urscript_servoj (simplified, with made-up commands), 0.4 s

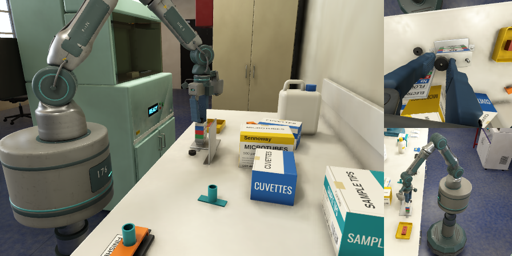R joints -29 28 109 0 42 56, 480 250 117, 0 0 -100, 45 89 0, 28. Torso joints 254. Camera 626 -776 399, -17 94 -30, 98 18 -1
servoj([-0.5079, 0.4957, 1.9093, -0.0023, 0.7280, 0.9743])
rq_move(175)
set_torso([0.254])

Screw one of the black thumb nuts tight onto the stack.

servoj([-0.5085, 0.4991, 1.9058, -0.0032, 0.7299, 0.9871])
rq_move(131)
